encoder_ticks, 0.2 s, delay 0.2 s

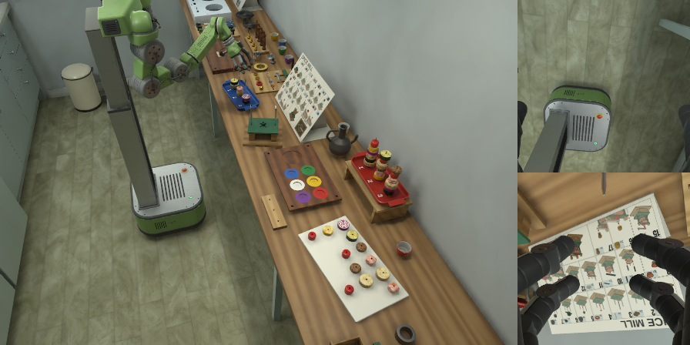R joints -29 -16 95 42 15 -125 2, 557 -70 1093, 49 -28 -83, 50 87 0, 43, tips 18 -29 147, 18 29 146, -18 29 146, -18 -29 147. L joints 89 29 68 4 136 126 -127, 95 750 1009, 0 0 -100, 100 10 0, 126, tips 18 74 147, 18 -74 147, -18 -74 147, -18 74 147. Torso joints 743. Base. Camera 108 -1836 2141, 20 68 -71, 96 -28 0
1719,1865,3132,2531,2216,623,2067,43,18,-29,147,18,29,146,-18,29,146,-18,-29,147,3056,2378,2825,2089,3594,3477,601,126,18,74,147,18,-74,147,-18,-74,147,-18,74,147,743,0,0,2048

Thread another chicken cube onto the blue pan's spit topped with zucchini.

1802,2141,3015,2349,2197,598,2160,43,18,-29,147,18,30,146,-18,30,146,-18,-29,147,3057,2378,2825,2088,3594,3477,599,126,18,74,147,18,-74,147,-18,-74,147,-18,74,147,743,0,0,2048
